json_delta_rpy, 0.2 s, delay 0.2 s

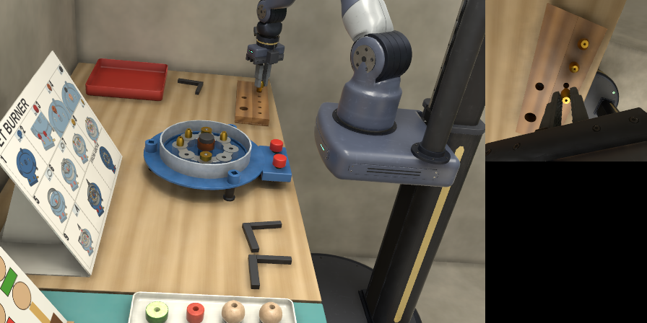R 292 -340 73, 0 0 -100, -83 -56 0, 16. Base. Camera 486 1201 701, -9 -86 -51, -99 4 11

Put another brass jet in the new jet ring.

{"arm": {"grip": 0.00}}
